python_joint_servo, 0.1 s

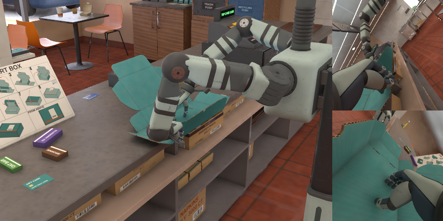R joints 110 8 33 83 -2 -16 -70, 538 10 954, 0 1 -100, 32 95 1, 46, tips 13 10 104, 18 69 105, 3 70 105, -11 71 102. L joints 115 38 -11 102 -60 -30 -97, 406 209 964, 9 -46 -88, -14 87 -47, 0, tips 13 -34 104, 18 -44 105, 3 -44 105, -10 -42 102. Torso joints 817. Base. Camera -327 1323 1654, 53 -75 -39, -82 -58 -2
right.servo_j([1.920, 0.136, 0.576, 1.450, -0.028, -0.286, -1.215])
right.gripper.move(0.046)
right.move_thumb(0.013, 0.010, 0.104)
right.move_index(0.018, 0.069, 0.105)
right.move_middle(0.003, 0.070, 0.105)
right.move_ring(-0.011, 0.071, 0.102)
left.servo_j([2.014, 0.669, -0.195, 1.788, -1.047, -0.528, -1.699])
left.gripper.move(0.000)
left.move_thumb(0.013, -0.034, 0.104)
left.move_index(0.018, -0.044, 0.105)
left.move_middle(0.003, -0.044, 0.105)
left.move_ring(-0.010, -0.042, 0.102)
torso.move(0.817)
base.move(0.000, 0.000, 0.000)

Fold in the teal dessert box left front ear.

right.servo_j([1.894, 0.134, 0.568, 1.438, -0.032, -0.280, -1.225])
right.gripper.move(0.048)
right.move_thumb(0.012, 0.009, 0.104)
right.move_index(0.018, 0.070, 0.105)
right.move_middle(0.003, 0.069, 0.105)
right.move_ring(-0.011, 0.072, 0.102)
left.servo_j([1.975, 0.652, -0.096, 1.663, -1.034, -0.547, -1.583])
left.move_thumb(0.014, -0.049, 0.098)
left.move_index(0.016, -0.034, 0.102)
left.move_middle(0.004, -0.040, 0.103)
left.move_ring(-0.010, -0.043, 0.102)
